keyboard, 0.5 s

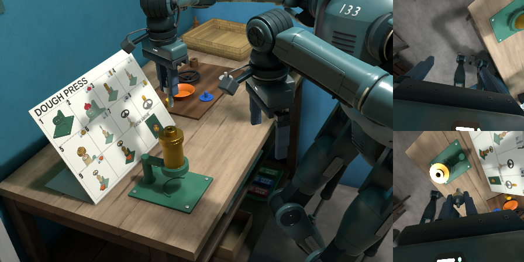R -104 504 936, 0 100 1, -68 0 73, 25. L 99 492 700, 0 100 0, -27 0 96, 110. Base. Camera 767, -4 56 83, 100 8 0

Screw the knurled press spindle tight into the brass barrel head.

R> a1 f8 s56 q14 x25
